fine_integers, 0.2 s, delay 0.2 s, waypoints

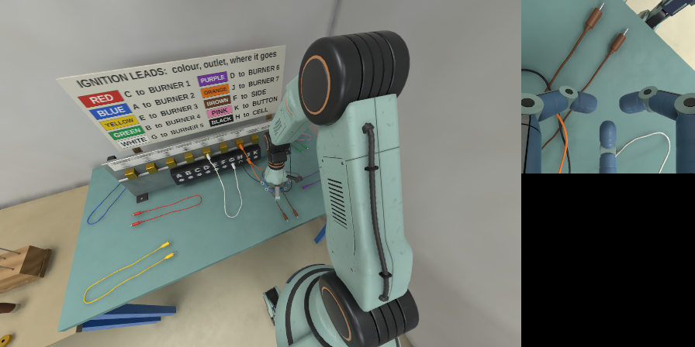R 373 -29 919, -22 3 -98, -13 99 6, 26, tips 0 -21 133, 18 11 132, -18 10 132. Base. Camera 40 181 1547, 57 -24 -78, -38 -92 0
37343,-2916,91865,2040,-29152,-700,2627,0,-2096,13288,1845,1050,13233,-1847,1045,13239,0,0,0

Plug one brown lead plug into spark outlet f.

34728,-3996,88865,6483,-25827,-1679,2508,0,-2091,13288,1769,1055,13221,-1878,1017,13233,17,-3,5
